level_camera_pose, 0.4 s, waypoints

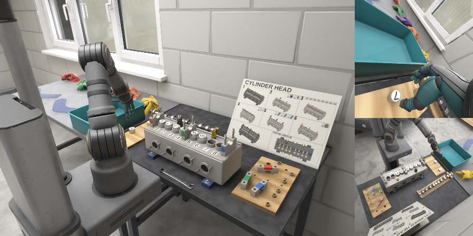R -267 542 1149, 0 100 0, 11 0 99, 50, tips 13 8 104, 20 70 105, 6 71 105. Base. Camera 1433, -2 44 90, 100 5 0
R433636537500600500511500599050t500500500i500500500m500500500 B500500500

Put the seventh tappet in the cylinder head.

R433644537500600500511500599050
